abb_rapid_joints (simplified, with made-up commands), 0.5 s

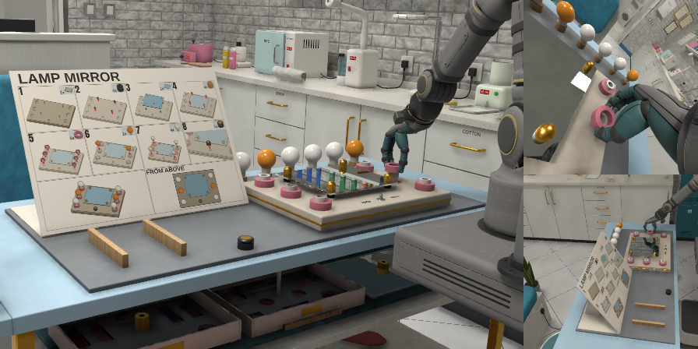R joints 28 10 12 129 4 5 -7, 461 -102 914, 0 0 -100, 97 -23 0, 33, tips 13 15 104, 20 61 106, 5 61 105. Torso joints 537. Base. Camera -549 951 1234, 80 -55 -24, -56 -83 4
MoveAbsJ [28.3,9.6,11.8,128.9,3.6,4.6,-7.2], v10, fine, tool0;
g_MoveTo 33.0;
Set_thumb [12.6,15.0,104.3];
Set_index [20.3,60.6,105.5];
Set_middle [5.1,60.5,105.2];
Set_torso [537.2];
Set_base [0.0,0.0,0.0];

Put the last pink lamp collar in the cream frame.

MoveAbsJ [26.9,12.2,10.6,129.3,3.0,1.5,-6.8], v30, fine, tool0;
g_MoveTo 18.5;
Set_thumb [15.6,35.0,100.3];
Set_index [18.9,50.4,103.4];
Set_middle [5.1,51.4,102.2];
Set_base [0.2,-0.2,0.0];
